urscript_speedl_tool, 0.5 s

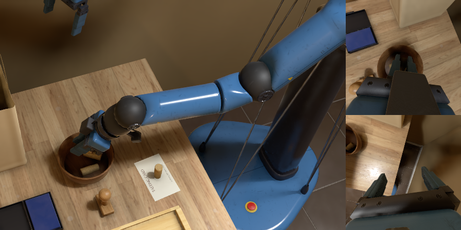R -183 1125 1096, -21 97 -12, -77 -8 64, 94. L -118 1272 792, -57 82 7, 11 0 99, 20. Camera 1359, 8 81 58, 100 -10 0

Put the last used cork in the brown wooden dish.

speedl(in_tool([0.000, 0.000, 0.000, 0.00, 0.00, 0.00]), a=5) # right
rq_move(0) # right
speedl(in_tool([-0.021, 0.000, 0.056, 0.00, 0.00, 0.00]), a=5) # left
rq_move(255) # left
